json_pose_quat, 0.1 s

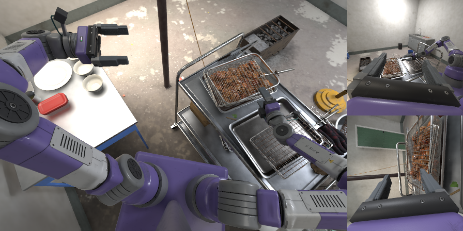R 502 -324 226, 92 21 -34, -25 -36 -90, 77. L 383 224 554, 27 -96 -7, -96 -26 -12, 94. Camera 28 11 927, 39 7 -92, 18 -98 0
{"right": {"position": [0.502, -0.324, 0.226], "rotation": [0.394, -0.708, 0.409, -0.420], "gripper": 0.077}, "left": {"position": [0.383, 0.224, 0.554], "rotation": [0.379, 0.553, -0.478, 0.568], "gripper": 0.094}}

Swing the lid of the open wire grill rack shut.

{"right": {"position": [0.499, -0.326, 0.236], "rotation": [0.397, -0.708, 0.405, -0.420], "gripper": 0.094}, "left": {"rotation": [0.378, 0.553, -0.478, 0.567]}}
